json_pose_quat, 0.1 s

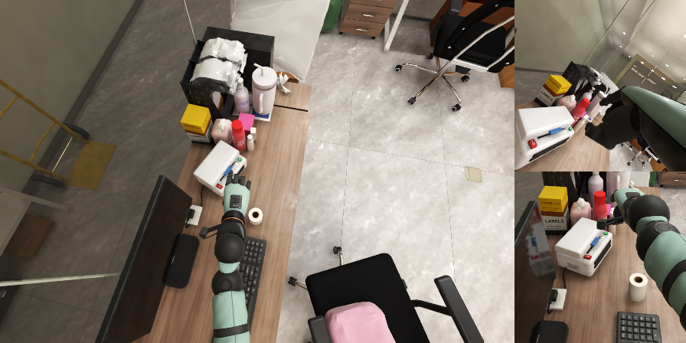R 458 133 305, 43 8 -90, 89 15 44, 36, tips 31 42 121, 26 108 123, 5 77 125, -13 78 124, -34 77 111. Camera 255 11 1060, 35 7 -93, 20 -98 0
{"arm": {"position": [0.458, 0.133, 0.305], "rotation": [0.144, 0.627, 0.746, 0.172], "gripper": 0.036, "thumb": [0.031, 0.042, 0.121], "index": [0.026, 0.108, 0.123], "middle": [0.005, 0.077, 0.125], "ring": [-0.013, 0.078, 0.124], "little": [-0.034, 0.077, 0.111]}}

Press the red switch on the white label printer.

{"arm": {"position": [0.458, 0.133, 0.306], "gripper": 0.000, "thumb": [0.032, 0.075, 0.097], "middle": [0.005, 0.061, 0.120], "ring": [-0.012, 0.061, 0.120], "little": [-0.031, 0.062, 0.111]}}
